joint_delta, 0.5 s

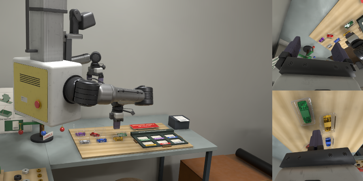R joints 81 11 -105 81 84 -72 -78, 534 10 845, 0 0 -100, -49 -87 0, 0. L joints 86 43 -72 87 87 -105 44, 585 272 1086, 0 0 -100, 0 -100 0, 94. Torso joints 327. Base. Camera -846 -1172 1493, 78 59 -22, 61 -79 7

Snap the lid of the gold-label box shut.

R483548478555468527519500 L500500500500500500500500 B500500500
